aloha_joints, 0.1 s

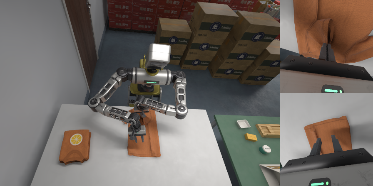R joints 76 37 -74 107 70 -80 70, 485 -79 912, 31 25 -92, 0 -96 -26, 34. L joints 86 -3 -99 111 87 -93 114, 244 -45 841, -1 17 -98, 0 -98 -17, 3. Torso joints 352. Base. Camera 838 -180 1892, -62 9 -78, 2 99 10
[1.497, -0.051, -1.722, 1.934, 1.527, -1.617, 1.996, 0.02, 1.330, 0.642, -1.283, 1.864, 1.227, -1.398, 1.226, 0.31, 0.352, 0.000, 0.000, 0.000]

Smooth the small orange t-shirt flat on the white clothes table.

[1.481, -0.059, -1.741, 1.920, 1.505, -1.605, 1.993, 0.00, 1.329, 0.642, -1.283, 1.864, 1.227, -1.398, 1.226, 0.31, 0.352, 0.000, 0.000, 0.000]
